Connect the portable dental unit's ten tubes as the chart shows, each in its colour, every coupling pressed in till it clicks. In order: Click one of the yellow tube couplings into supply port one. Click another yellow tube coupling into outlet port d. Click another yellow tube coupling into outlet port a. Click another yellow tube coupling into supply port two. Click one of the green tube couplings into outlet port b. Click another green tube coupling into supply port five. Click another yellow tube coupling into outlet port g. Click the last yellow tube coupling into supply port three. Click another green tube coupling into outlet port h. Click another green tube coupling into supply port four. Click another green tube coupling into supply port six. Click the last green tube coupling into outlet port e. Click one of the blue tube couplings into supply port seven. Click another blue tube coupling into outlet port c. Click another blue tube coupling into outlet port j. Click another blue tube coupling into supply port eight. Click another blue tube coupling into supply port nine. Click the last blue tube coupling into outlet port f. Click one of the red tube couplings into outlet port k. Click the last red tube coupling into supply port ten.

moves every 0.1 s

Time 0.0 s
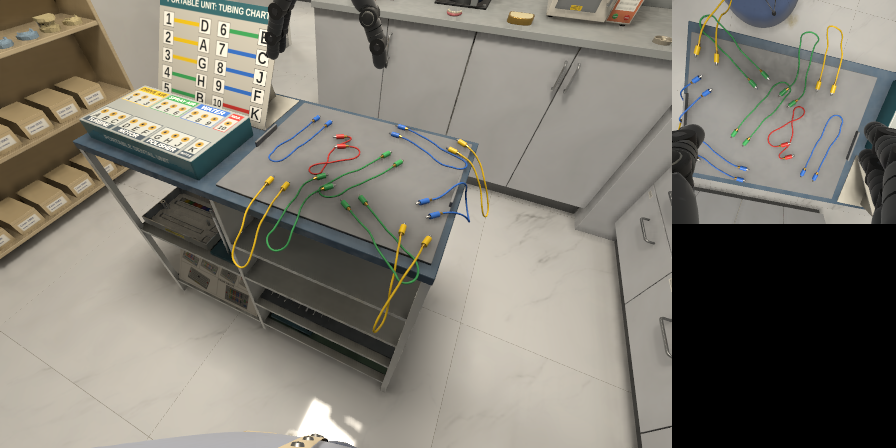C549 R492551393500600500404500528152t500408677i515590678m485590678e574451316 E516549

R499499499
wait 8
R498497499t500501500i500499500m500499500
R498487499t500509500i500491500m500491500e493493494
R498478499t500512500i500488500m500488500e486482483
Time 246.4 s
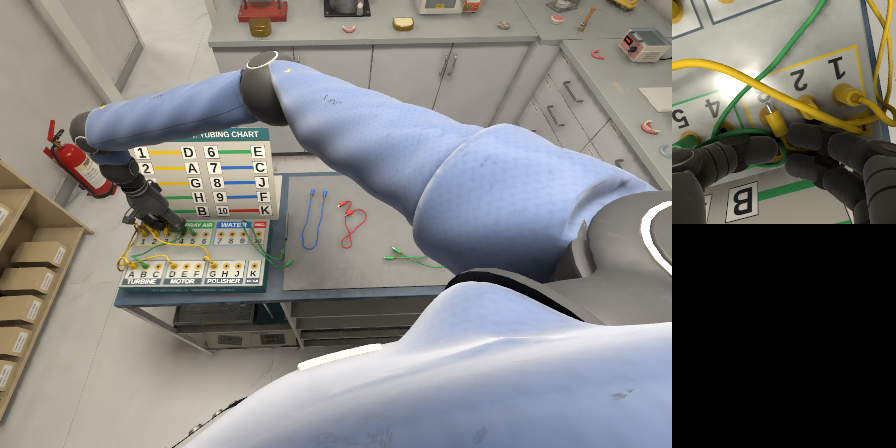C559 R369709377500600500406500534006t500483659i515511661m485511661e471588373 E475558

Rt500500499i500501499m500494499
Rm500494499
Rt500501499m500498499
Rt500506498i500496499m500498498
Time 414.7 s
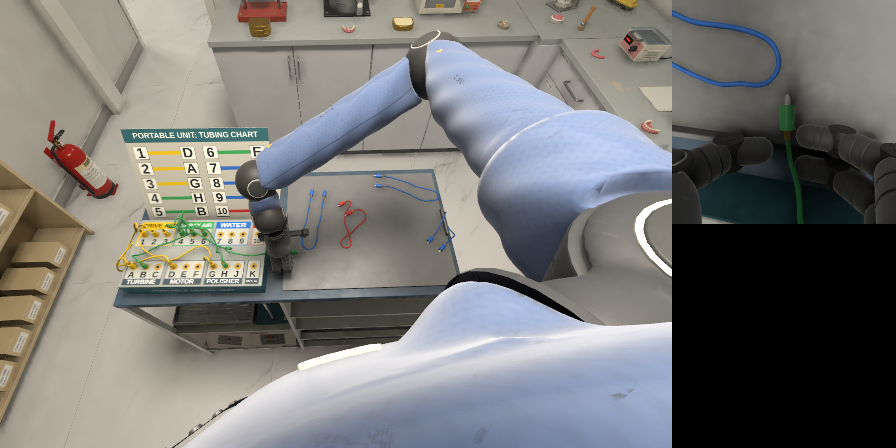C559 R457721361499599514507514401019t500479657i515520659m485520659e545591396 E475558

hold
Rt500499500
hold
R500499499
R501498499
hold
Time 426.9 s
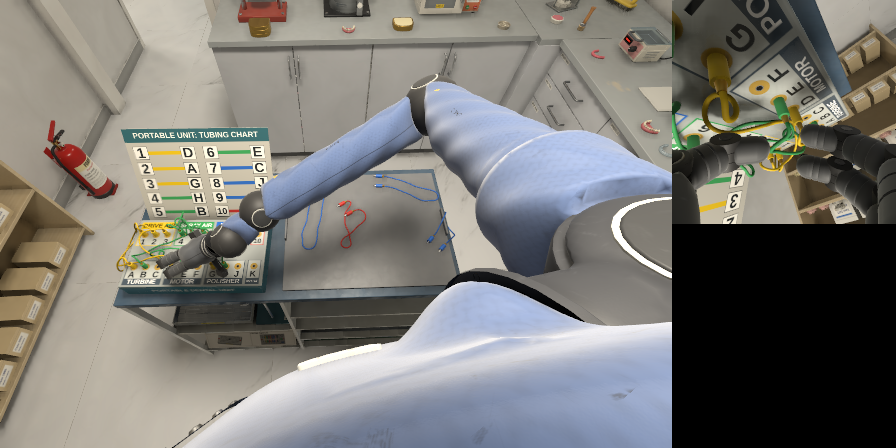C559 R392696346428567518447464423025t500476658i515523660m485523660e548608390 E475558

R506489498e507493503
R503493498
hold
hold
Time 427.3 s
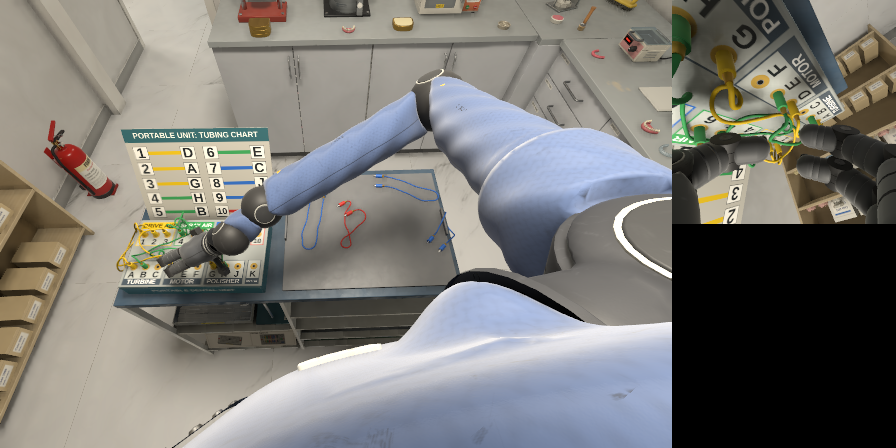C559 R394693346428567518447464423025t500476658i515523660m485523660e550607390 E475558

hold
hold
R510494502502498498500
R522488507504495496500
R533487511509489492500e520465513
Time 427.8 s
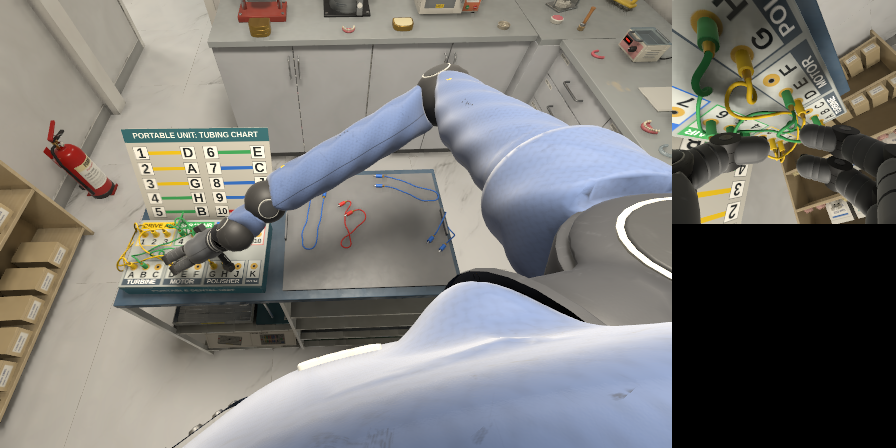C559 R399690348429569518449468420025t500476658i515523660m485523660e554603392 E475558

R541490513513484487500e516455516
R547493514515480484500e516451515
R551496515516477482500e517450513
R553497516515475481500e518451511
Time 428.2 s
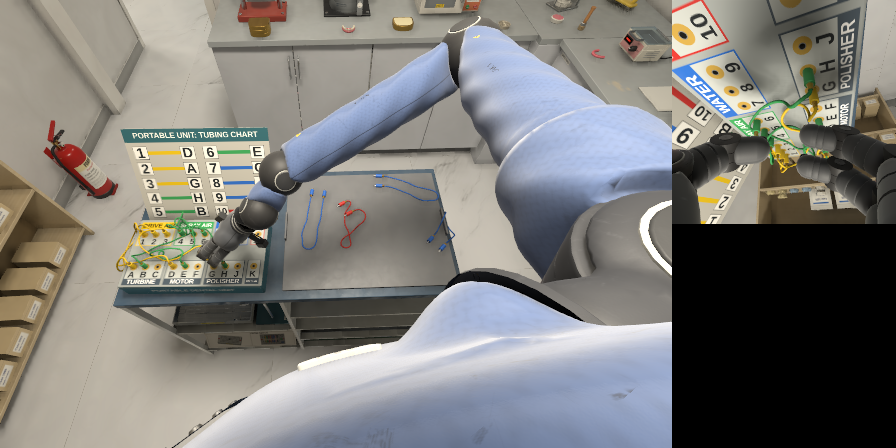C559 R419688354440579515472497404025t500476658i515523660m485523660e561583398 E475558

R553499516513474481500e516454508
R553500515512473482500e517457506
R553499515511473482500e516460504
R553500517510472482500e516464502
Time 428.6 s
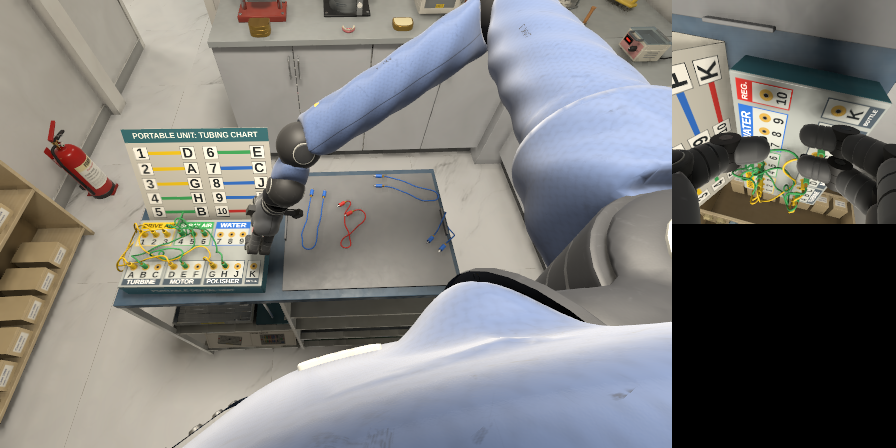C559 R443688362456589511514519403025t500476658i515523660m485523660e570566400 E475558

R552502519509471483500e515467500
R548506525507471483500e512471501
R543509531505471483500e505476500
R536513538504470484500e498480501
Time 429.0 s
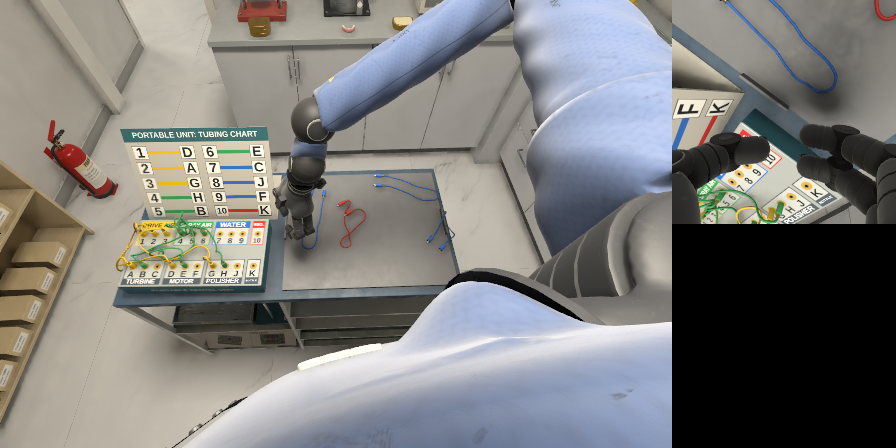C559 R465691373474596506558521422025t500476658i515523660m485523660e575553400 E475558

R530517543503469485500e496493501
R526519546502469485500e493504502
R524520546501470486500
R521521543499471487500
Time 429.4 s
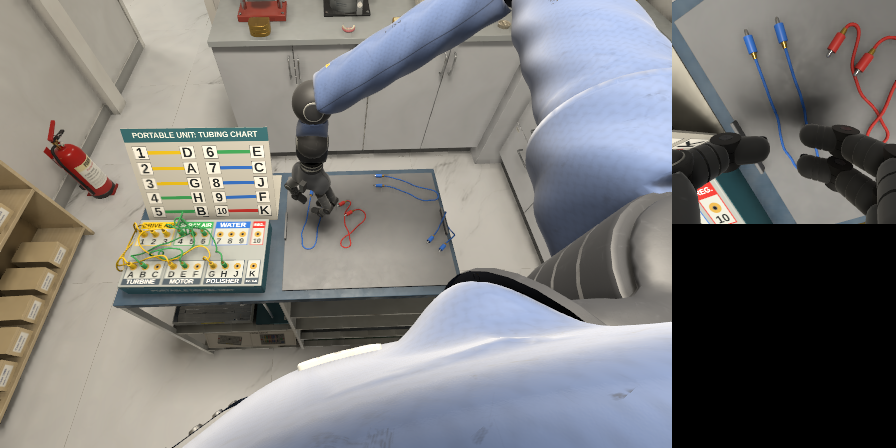C559 R478700393493600501590507458025t500476658i515523660m485523660e572551400 E475558

R517522537499474488500e480517502
R511522525499481491500e485523502
R508522513499488495500e486520501
R504514504500494497500e494516500
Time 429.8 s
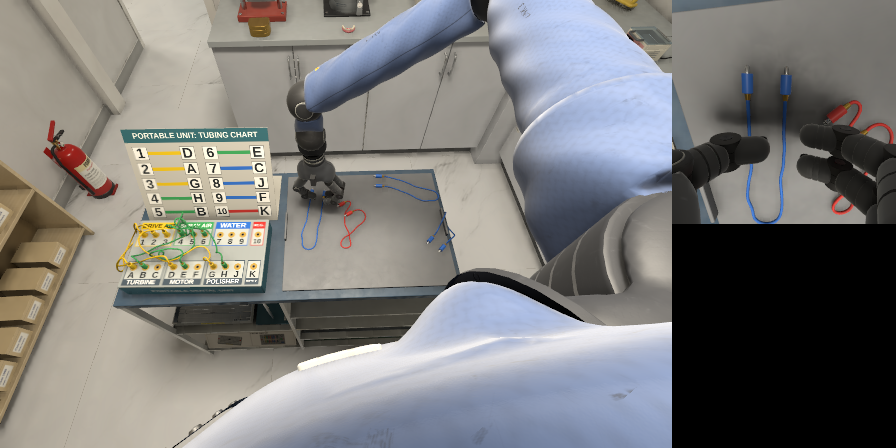C559 R484710405506600498599494487025t500476658i515523660m485523660e565558401 E475558

hold
hold
hold
hold
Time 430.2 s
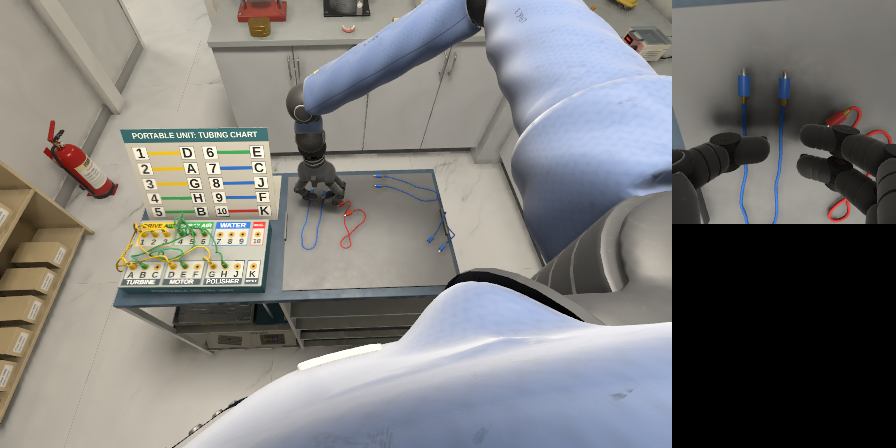C559 R484711405507600499599493489025t500476658i515523660m485523660e565560401 E475558

hold
R500504505
R500510511
R501514514500501500500
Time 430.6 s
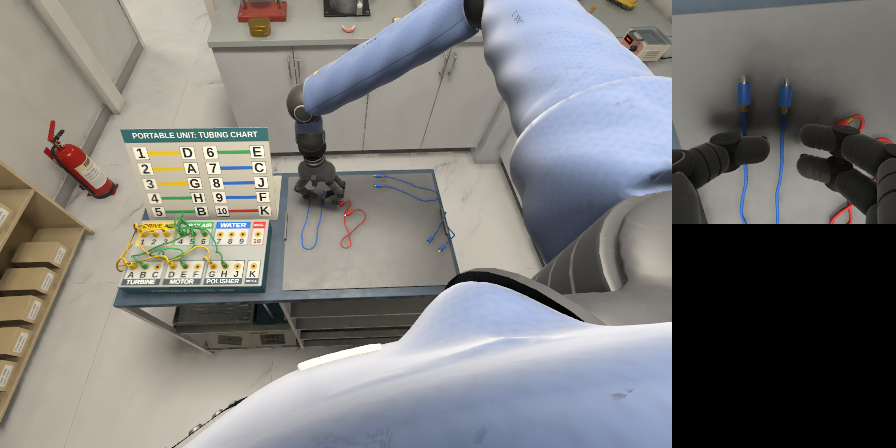C559 R484714408507600499599493489025t500476658i515523660m485523660e564561401 E475558

R502516513
R501514507
R499510501
R499507499
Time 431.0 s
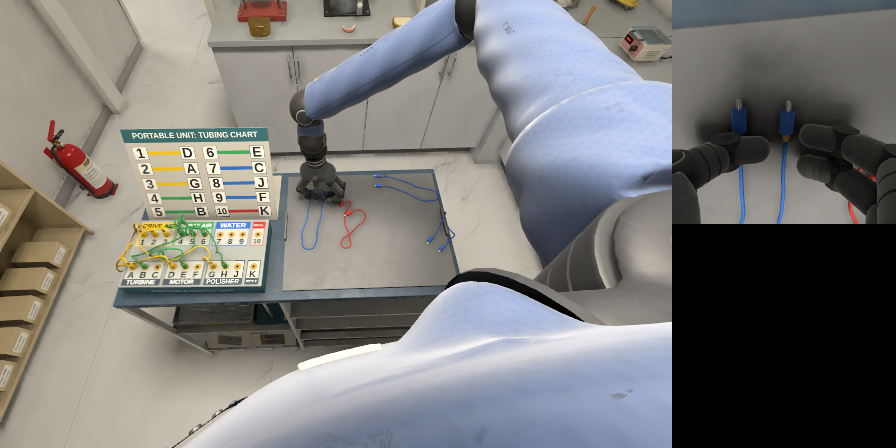C559 R485720412507600498599493488025t500476658i515523660m485523660e562565401 E475558

R500504498
hold
hold
Rt500499502
